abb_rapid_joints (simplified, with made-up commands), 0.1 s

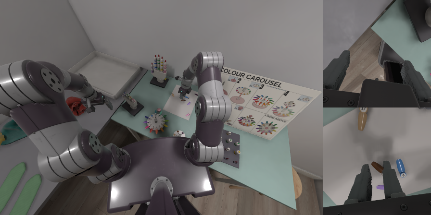R joints 8 41 19 87 1 33 129, 490 -246 48, -1 1 -100, 67 -75 -1, 23. L joints 19 4 28 106 0 41 -19, 378 300 183, 1 0 -100, 0 -100 0, 94. Torso joints 784. Base. Camera 9 -9 748, 50 -7 -86, -14 -99 0
T_ROB_R: MoveAbsJ [7.9,40.6,19.4,87.3,1.1,32.9,129.4], v10, fine, tool0;
T_ROB_R: g_MoveTo 23.2;
T_ROB_L: MoveAbsJ [19.4,4.1,28.4,105.5,0.1,41.4,-19.5], v10, fine, tool0;
T_ROB_L: g_MoveTo 94.0;
Set_torso [784.3];
Set_base [0.0,0.0,0.0];

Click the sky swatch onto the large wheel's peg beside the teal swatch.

T_ROB_R: MoveAbsJ [14.0,43.0,18.9,84.6,0.2,33.3,126.4], v400, fine, tool0;
T_ROB_L: MoveAbsJ [19.3,4.2,28.4,105.5,0.0,41.4,-19.4], v10, fine, tool0;
Set_base [-0.1,0.3,0.0];
